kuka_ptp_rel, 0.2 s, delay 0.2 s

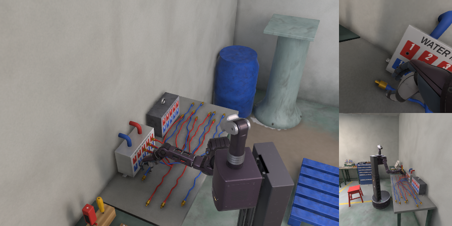R joints -4 25 32 88 37 -58 3, 416 -456 53, 18 20 -96, 85 -52 5, 33, tips 13 17 104, 20 62 105, 5 62 105, -8 34 56, -18 33 50. Torso joints 790. Base. Camera 368 852 1508, -6 -78 -62, -99 10 -3

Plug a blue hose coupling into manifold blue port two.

PTP_REL {A1 -0.01, A2 0.01, A3 0.11, A4 -0.04, A5 0.22, A6 -0.08, A7 0.07}
GRIP(33.4)
